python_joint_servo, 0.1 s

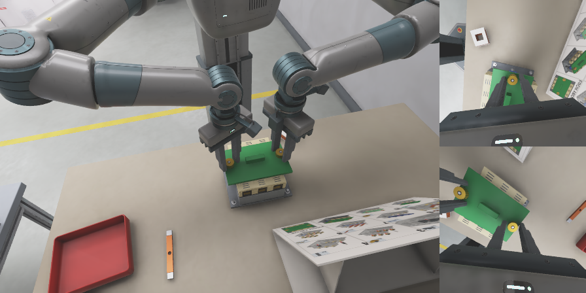R joints 91 44 -111 126 -102 73 -113, 474 -203 119, 0 -1 -100, 28 -96 1, 36. L joints 82 10 -98 104 -100 83 17, 500 -54 118, 0 0 -100, 98 20 0, 36. Torso joints 824. Base. Camera 851 -314 676, -61 15 -78, 34 94 -9
right.servo_j([1.590, 0.764, -1.941, 2.194, -1.781, 1.282, -1.970])
right.gripper.move(0.036)
left.servo_j([1.430, 0.175, -1.708, 1.817, -1.751, 1.450, 0.296])
left.gripper.move(0.036)
torso.move(0.824)
base.move(0.000, 0.000, 0.000)

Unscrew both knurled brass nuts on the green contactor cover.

right.servo_j([1.561, 0.773, -1.899, 2.190, -1.777, 1.311, -1.401])
left.servo_j([1.458, 0.170, -1.738, 1.815, -1.731, 1.420, -0.285])
torso.move(0.823)
